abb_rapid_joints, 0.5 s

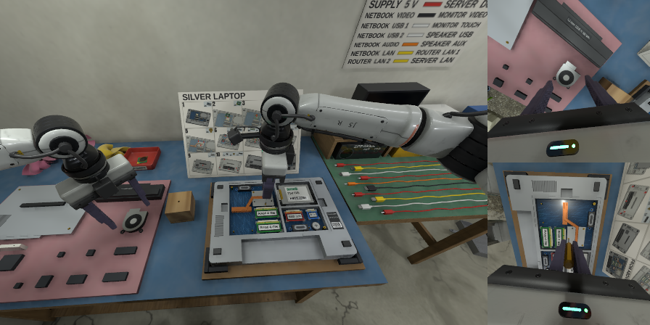R joints 87 24 -87 97 -93 92 167, 448 -65 926, 0 0 -100, 100 -6 0, 17. L joints 95 68 -103 115 -92 81 -85, 403 318 890, 0 0 -100, 75 -67 0, 82. Torso joints 364. Base. Head 0 45. Camera 151 0 1336, 71 0 -71, 0 -100 0
T_ROB_R: MoveAbsJ [86.7,23.6,-86.7,96.8,-92.8,92.2,166.8], vmax, fine, tool0;
T_ROB_R: g_MoveTo 17.0;
T_ROB_L: MoveAbsJ [94.7,67.7,-103.3,114.5,-92.2,81.0,-84.9], vmax, fine, tool0;
T_ROB_L: g_MoveTo 82.2;
Set_torso [363.9];
Set_base [0.0,0.0,0.0];
Set_head [-0.1,45.0];

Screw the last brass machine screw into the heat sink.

T_ROB_R: MoveAbsJ [87.5,23.5,-86.4,96.8,-92.0,92.7,123.5], vmax, fine, tool0;
T_ROB_R: g_MoveTo 0.0;
Set_base [0.0,-0.1,0.0];
